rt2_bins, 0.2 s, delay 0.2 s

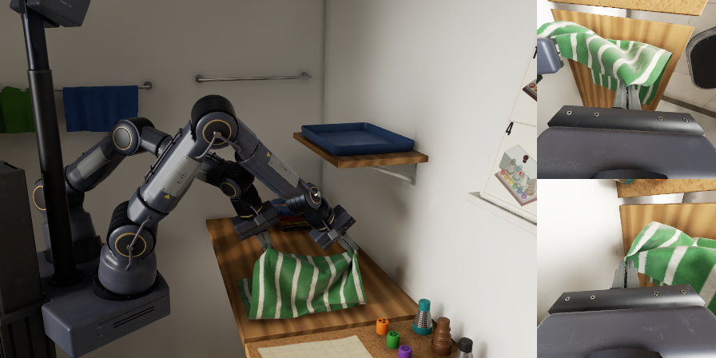R 535 -500 186, 65 -22 -72, -61 40 -68, 2. L 359 -359 199, 41 -7 -91, -77 50 -39, 2. Base. Camera -508 -1202 729, 69 67 -27, 69 -72 -1

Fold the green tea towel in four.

0 137 141 123 128 133 125 254 136 140 123 126 132 127 255 128 128 128
